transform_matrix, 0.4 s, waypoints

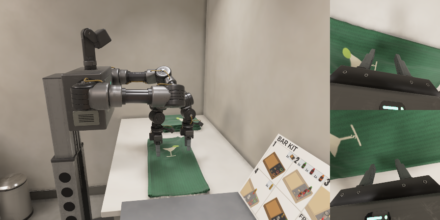R 383 -27 878, 0 0 -100, 1 -100 0, 55. L 565 24 876, 0 0 -100, 1 -100 0, 55. Base. Camera 315 -1234 1470, 9 96 -27, 100 -10 -2
right matrix: 1.000 0.013 0.002 0.383 0.013 -1.000 -0.003 -0.027 0.002 0.003 -1.000 0.878; gripper: 0.055
left matrix: 1.000 0.009 -0.001 0.565 0.009 -1.000 0.005 0.024 -0.001 -0.005 -1.000 0.876; gripper: 0.055
base: 0.000 0.000 0.000

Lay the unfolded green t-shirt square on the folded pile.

right matrix: 1.000 0.002 0.002 0.366 0.002 -1.000 -0.003 -0.003 0.002 0.003 -1.000 0.841
left matrix: 1.000 -0.005 -0.001 0.563 -0.005 -1.000 0.004 -0.004 -0.001 -0.004 -1.000 0.840
